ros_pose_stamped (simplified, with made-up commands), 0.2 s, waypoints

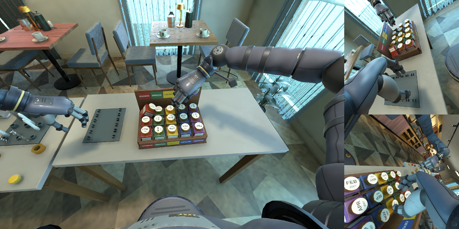R 506 -78 162, 11 32 -94, -59 78 19, 42, tips 15 18 124, 24 75 125, 7 75 125, -10 40 66, -21 39 60. L 411 316 175, 0 0 -100, -36 93 0, 42, tips 15 -18 125, 24 -75 125, 7 -76 126, -10 -40 66, -21 -39 60. Base. Head -5 51. Camera 126 -6 553, 63 -5 -78, -9 -100 0
right_pose: {position: {x: 0.5062, y: -0.0775, z: 0.1625}, orientation: {x: -0.300, y: 0.939, z: 0.135, w: 0.104}}
right_gripper: {position: 0.0424}
right_thumb: {thumb_x: 0.0149, thumb_y: 0.0176, thumb_z: 0.1245}
right_index: {index_x: 0.0237, index_y: 0.0749, index_z: 0.1254}
right_middle: {middle_x: 0.0066, middle_y: 0.0752, middle_z: 0.1253}
right_ring: {ring_x: -0.0101, ring_y: 0.0399, ring_z: 0.0658}
right_little: {little_x: -0.0211, little_y: 0.0386, little_z: 0.0599}
left_pose: {position: {x: 0.4113, y: 0.3159, z: 0.1747}, orientation: {x: 0.184, y: -0.983, z: 0.001, w: 0.001}}
left_gripper: {position: 0.0425}
left_thumb: {thumb_x: 0.0152, thumb_y: -0.0181, thumb_z: 0.1247}
left_index: {index_x: 0.0242, index_y: -0.0751, index_z: 0.1254}
left_middle: {middle_x: 0.0066, middle_y: -0.0761, middle_z: 0.1259}
left_ring: {ring_x: -0.0097, ring_y: -0.0399, ring_z: 0.0661}
left_little: {little_x: -0.0209, little_y: -0.0387, little_z: 0.0599}
base: {forward: 0.0000, left: 0.0000, turn_left: 0.000}
head: {pan: -0.086, tilt: 0.887}

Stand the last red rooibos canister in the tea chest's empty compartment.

right_pose: {position: {x: 0.5185, y: -0.0291, z: 0.1558}, orientation: {x: -0.322, y: 0.924, z: 0.166, w: 0.122}}
right_gripper: {position: 0.0420}
right_thumb: {thumb_x: 0.0147, thumb_y: 0.0174, thumb_z: 0.1242}
right_index: {index_x: 0.0238, index_y: 0.0741, index_z: 0.1247}
right_middle: {middle_x: 0.0065, middle_y: 0.0757, middle_z: 0.1258}
right_ring: {ring_x: -0.0101, ring_y: 0.0399, ring_z: 0.0656}
right_little: {little_x: -0.0207, little_y: 0.0386, little_z: 0.0600}
left_pose: {position: {x: 0.4113, y: 0.3161, z: 0.1745}, orientation: {x: 0.184, y: -0.983, z: 0.001, w: 0.001}}
left_thumb: {thumb_x: 0.0153, thumb_y: -0.0184, thumb_z: 0.1247}
left_index: {index_x: 0.0242, index_y: -0.0744, index_z: 0.1253}
left_middle: {middle_x: 0.0066, middle_y: -0.0756, middle_z: 0.1258}
left_ring: {ring_x: -0.0098, ring_y: -0.0399, ring_z: 0.0656}
left_little: {little_x: -0.0206, little_y: -0.0386, little_z: 0.0599}
head: {pan: -0.084, tilt: 0.885}
